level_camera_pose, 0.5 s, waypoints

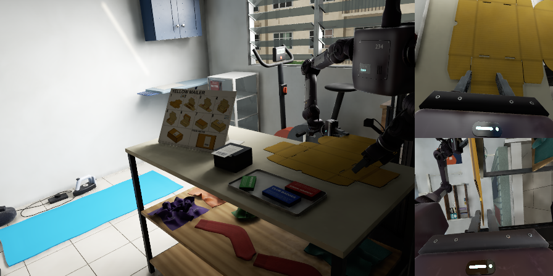R 632 542 1452, 40 3 -91, -1 100 3, 14. L 498 492 1006, -33 80 50, 82 -2 57, 56. Base. Camera 1337, -3 32 95, 100 9 0
R658635613540503409499600503014 L625623502467580550582498557056 B500500500

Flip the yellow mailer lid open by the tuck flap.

R658644613547542422477591535000 L624633502466579551583500556056
